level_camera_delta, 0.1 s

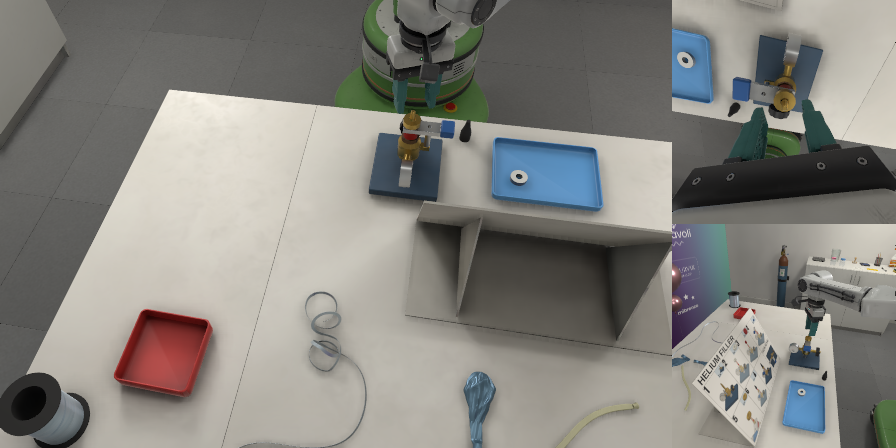R 115 647 684, 1 100 -1, -98 0 -21, 44. Base. Camera 829, -3 83 56, 100 3 0

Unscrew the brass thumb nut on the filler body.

R499504499501500500500 B500500500
